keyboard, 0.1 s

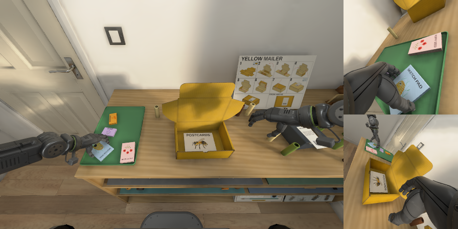R 322 389 270, -11 99 9, -76 -14 64, 55, tips 12 6 104, 17 73 105, 4 73 105, -10 74 102, -23 75 91. L -338 567 281, 0 100 0, -57 0 -82, 69, tips 13 0 104, 18 -81 105, 3 -82 105, -10 -81 102, -23 -77 91. Base. Head 0 49. Camera 583, 0 75 66, 100 0 0

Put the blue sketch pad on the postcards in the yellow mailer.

L> r2 x15
